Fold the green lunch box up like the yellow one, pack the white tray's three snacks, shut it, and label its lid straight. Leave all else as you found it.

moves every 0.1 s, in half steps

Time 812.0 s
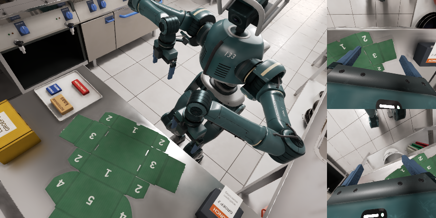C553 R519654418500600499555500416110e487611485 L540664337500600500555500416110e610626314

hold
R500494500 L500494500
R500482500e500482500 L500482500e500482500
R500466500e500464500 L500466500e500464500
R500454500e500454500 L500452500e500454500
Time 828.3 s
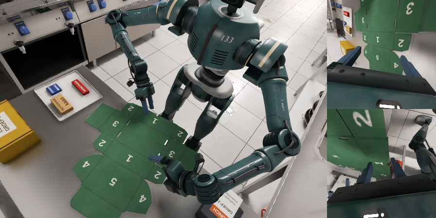C553 R509698390526581448540540583051e462639485 L517674311448571548552571452110e613632319

R514526507470506516500
R511524505468506515504
R508520503471504514500
R504516498474504514500
R496512488477502513500
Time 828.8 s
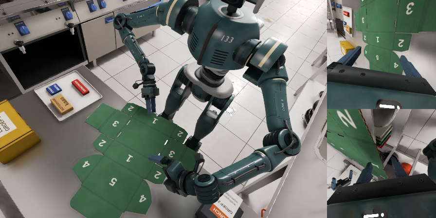C553 R512704392514567428536565567055e469649495 L517674311448571548552571452110e613632319

R489508478480502511500
R484502470483500510500
R484500470484500509484
R488498479
R496494492497500501461
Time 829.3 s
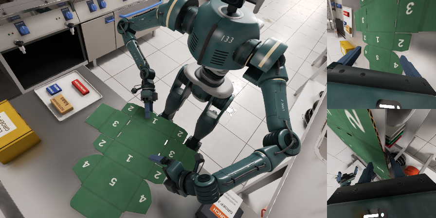C553 R508705385509557419530576557044e472654495 L517675311448571548552571452110e613632319

R499488502
R501484506500500500465
R501478503
R500476500
R497472498511502495500
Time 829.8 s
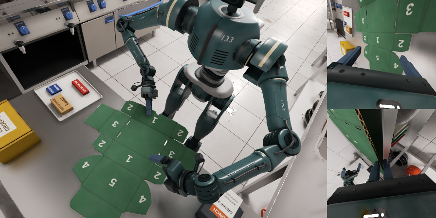C553 R508698385509555417529579555008e471652496 L518674311448571548552571452110e613632319

R498472496518502491500
R500480493527504485500
R502482487532506481500e468468444
R502490487534508479500e471470439
R503492485534510479500e479480442
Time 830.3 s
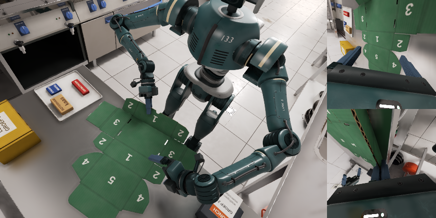C553 R508692382512570430541561568003e464644485 L517675311448571548552571452110e613632319

R503492485534512479500
R503492485533512477500
R499494484533512477500
R500494483530512477500
R498496482530512477500
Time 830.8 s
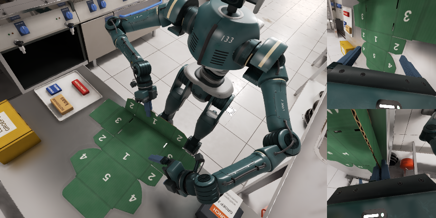C553 R508690378521584450557531576003e461641472 L517675311448571548552571452110e613632319

R497498483531512475500
R495498482530512474500
R496500485526512476500
R500500490517508485500
hold
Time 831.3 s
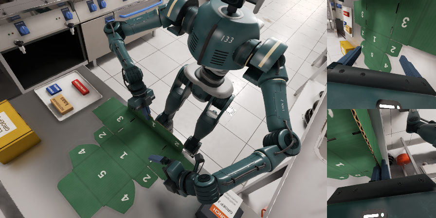C553 R507689374534588468568501574003e462640462 L517675311448571548552571452110e613632319

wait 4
R499502502
hold
R499502502
hold
hold
R498498503496500495500 L495526494500500500485
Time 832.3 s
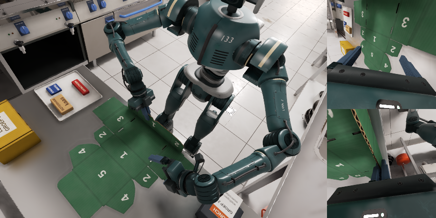C553 R507689374534588468568501574003e462641462 L517675311448571548552571452110e613632319

R494492505492500490500 L489552488500498500469
R494490505490502486500 L487566487
R492490504490502486500 L489562485500500500465
R498494503492500490500 L489562485
R499498502 L486560488500498500500
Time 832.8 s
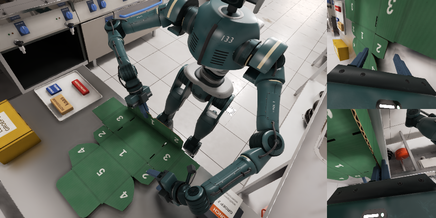C553 R506687375541583462568501574003e461641468 L514692307448570548552571452067e605638322

L474538506
L462516527
L455504537
R501502498 L460504538498500499460
R505506496503500502500 L474500524500500500460
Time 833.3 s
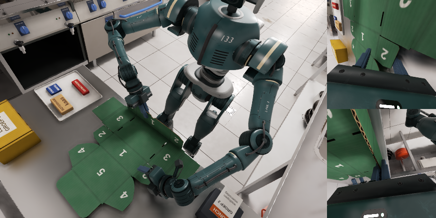C553 R506688375541583462568500573003e461641468 L505695314448571547552571452054e598642325

R506508495508500506500 L490500508500500500460
R510508492510498510500 L501504498500500500460
R509510494510498510500 L505508496500500500460
R505508496507498507500 L505510496
L505508496
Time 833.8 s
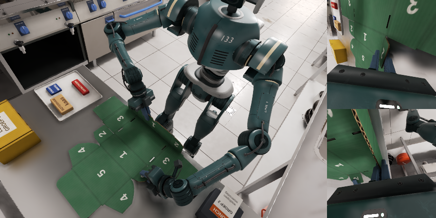C553 R507690374534588468568501573003e462641462 L505697314448571548552571452009e597642325

L505510496
L505510496
hold
L504508498498500499500
L507504500493508503500e506492495
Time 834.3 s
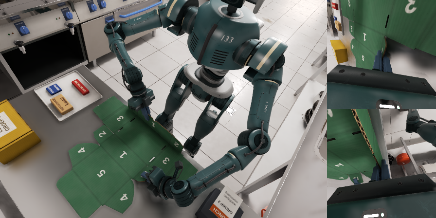C553 R507690374534588467568501573003e462641462 L505697314447570548551572452002e597643325

L509498504488514506500
L513492506483520510500
L515490510482526512500
L515490513484528513500
L515492513485528511500
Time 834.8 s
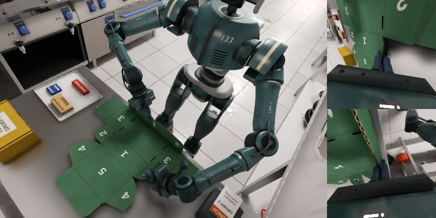C553 R508690374535588468568499574003e462641462 L507695315445570546536569437005e603642324

R496498499 L517494514483530510500
L517494514482530512500
L519496515482532512500
L519498515482532512500
L517502514481534514500
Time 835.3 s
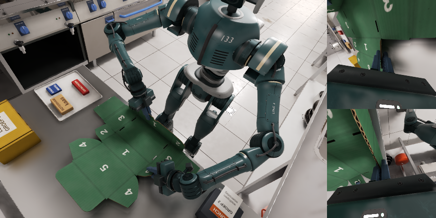C553 R508690374536588469567499574003e462641462 L511693317445570546513562422008e608642323

L518504512478534514500
L518506512478536514500
L518504512477538516500
L516506511475538515500
L518508510473538515500
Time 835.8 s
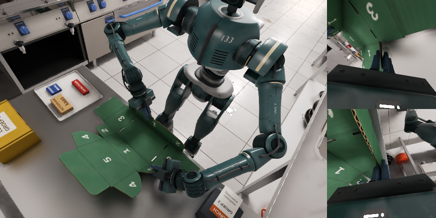C553 R508690374536588469567499574003e462641462 L513693319445569547483546413010e611644323

L515510506471540517500
L513510502469542517500
L510510500468540519500e499494497
L507508500466538521500
L506506499466538521500
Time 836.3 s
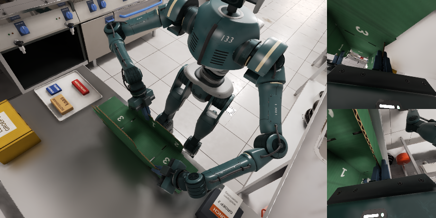C553 R507690374535588467568500573003e462641462 L516695320446569549448518417003e613645323

L503504499468536519500
L501504498478524511500
L500502500
hold
hold
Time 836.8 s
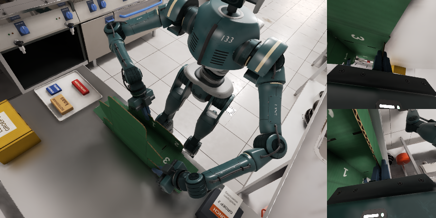C553 R507689374535588467568500573003e462641462 L516695320446569548436504423002e613646324

R501504516482500519514
R504506529464500538525
R511506534456500543500
R513500533460502538500
R499474543476506520500
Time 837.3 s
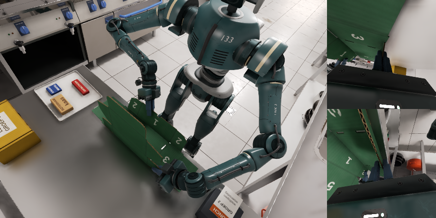C553 R510690381509580440562543566016e463644475 L516695320447569549436504424002e613645324

R482450551494510498500
R463452543508522474500
R456466528516534455500
R454478517520544446500
R453482512521548441500
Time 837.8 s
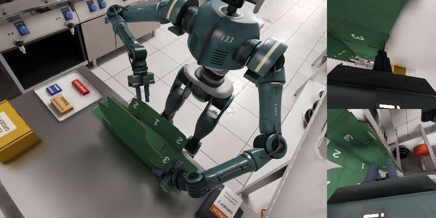C553 R499680390518581444587512547028e461635489 L516695320447569549436504423002e613645324

R453482509520548439500
R453480509520548439500
R453480509520548439500
R453480509520548439500
R452480506519548440500e502484518
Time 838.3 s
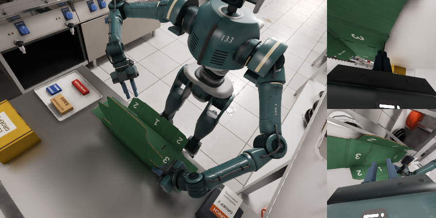C553 R486674392539575446589455502028e462631497 L516695320447569549436504423002e613645324

R452480506519548440503
R452480503522548440500
R453486502525546439500
R457496492530542443500
R462506481535540442500
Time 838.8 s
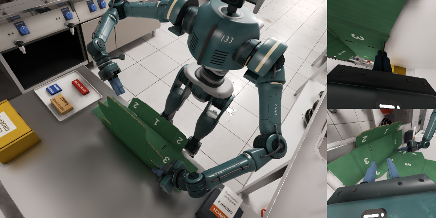C553 R474671392552563442545422456031e462630498 L516695320447569548436504423002e613646324

R464512475538538441500
R463516472540536442500
R463518472542534442500
R464518471542534442503
R464516471540534442500e494512442
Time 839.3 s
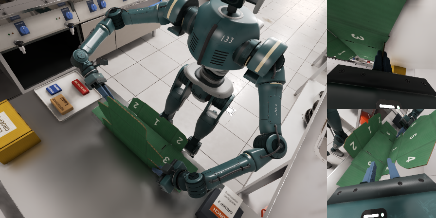C553 R465675384565552445484438423034e460636484 L516695320447569548436504423002e613646324

R463516470540536442500
R460516470542536442500
R462516471542536442500
R461514468541536443500e510526444
R462514471537532446500e517530446
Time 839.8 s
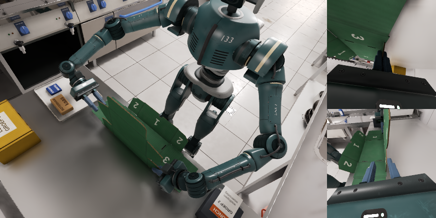C553 R454679376570537439437491423034e461640469 L516695320447569548436504423002e613646324

R476510481524520465500e513524463
hold
R500502500501502498500
R499500502
hold
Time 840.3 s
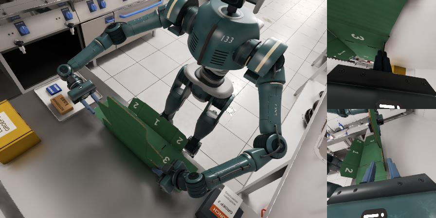C553 R452680375570534437432504427034e463643464 L516695320447569548436504423002e613646324

R502502497
R523512477
R548522455502498501497
R558526443
R558526443
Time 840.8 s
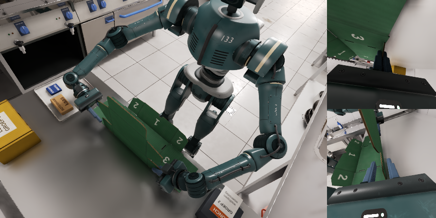C553 R462684365570535438433504426031e464646460 L516695320447569548436504423002e613646324

R558526443
R555524448e513514467
R534516468e508506478
R511506488499500502500
hold
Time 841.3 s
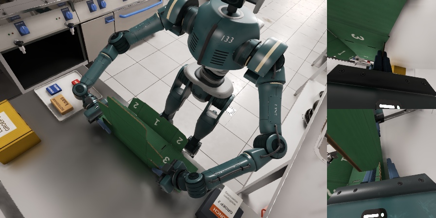C553 R471688357570535438433503426031e467649454 L516695320447569548436504423002e613645324

R499500502500500500469
hold
hold
hold
hold
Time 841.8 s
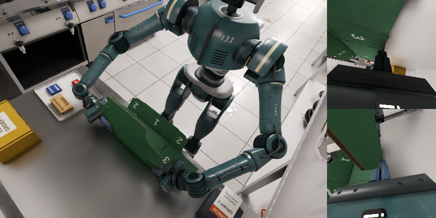C553 R471688357570535438433503426003e467649454 L516695320447569548436504423002e613645324

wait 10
R498498499
hold
hold
L500502500497502498516
hold
hold
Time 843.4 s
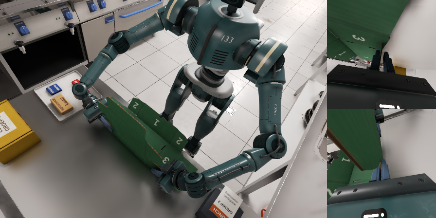C553 R471688357570535438433504426002e467649454 L516695320447570548435504424016e613645324

hold
L507492497501502506500
L516476494504504515500
L527478504504504515510
L536494525499502504500
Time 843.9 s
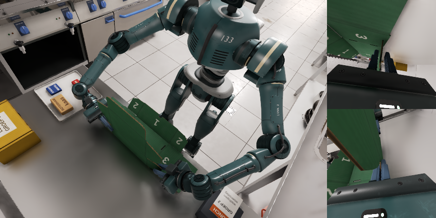C553 R471688357570535438433504426002e467649454 L519692319444565550434500425022e617646324

L536506547493500495515
L526506557490500493500
L511502561487500491503
L494502561482500488500e501482491
L479502559478500490500e482482490
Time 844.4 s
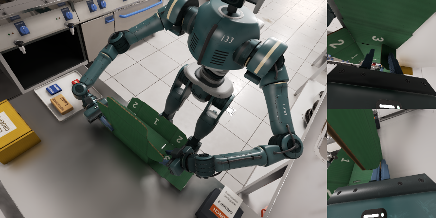C553 R471688357571535439434504425002e467649454 L524693334448574542434497425040e626643323

L467502552475500495500
L456502540471498500500
L444504522469498503500
L435502506468498507500
L432498497472498510500
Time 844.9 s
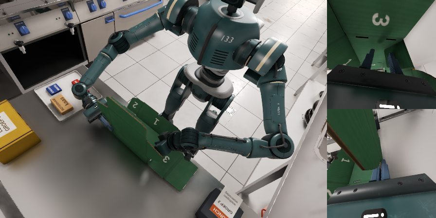C553 R471688357571535438433504426002e467649454 L512694342448583520435477427040e615643322

L447496495480498508500
L475496497491500506500
hold
hold
L514502500507500497500
